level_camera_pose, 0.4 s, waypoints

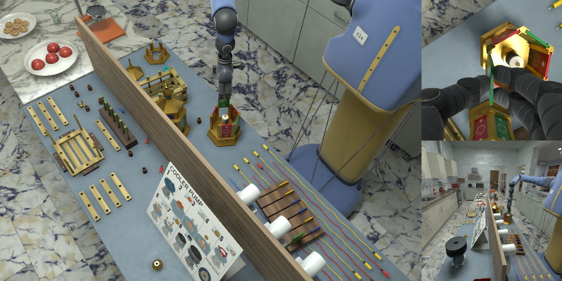R 57 1170 1043, 1 100 -7, 7 -7 -100, 0, tips 0 -12 176, 15 9 178, -15 10 178. Base. Camera 2202, 0 83 56, 100 0 0
R514792511501600493507493400000t500500500i500500500m500500500 B500500500

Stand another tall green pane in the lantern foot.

R514805511501600493507493401000t500512495i500491496m500493497
